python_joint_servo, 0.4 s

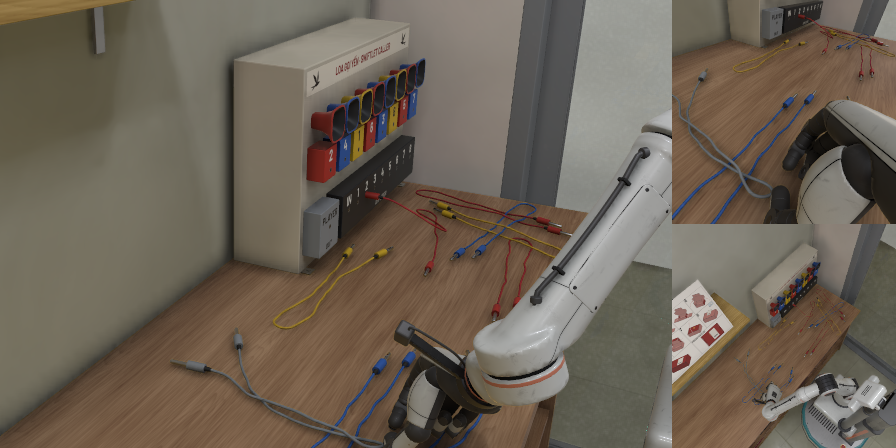R joints -60 27 107 -70 80 151, 484 358 8, 45 13 -88, 26 -97 -1, 11, tips 25 43 154, 25 90 157, 9 61 105, -14 57 94, -31 56 84. Torso joints 425. Base. Camera 173 1243 684, 39 -84 -37, -90 -43 4
arm.servo_j([-1.051, 0.474, 1.876, -1.229, 1.388, 2.628])
arm.gripper.move(0.011)
arm.move_thumb(0.025, 0.043, 0.154)
arm.move_index(0.025, 0.090, 0.157)
arm.move_middle(0.009, 0.061, 0.105)
arm.move_ring(-0.014, 0.057, 0.094)
arm.move_little(-0.031, 0.056, 0.084)
torso.move(0.425)
base.move(0.000, 0.000, 0.000)

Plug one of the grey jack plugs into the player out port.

arm.servo_j([-0.952, 0.580, 1.675, -1.234, 1.457, 2.518])
arm.move_middle(0.009, 0.062, 0.105)
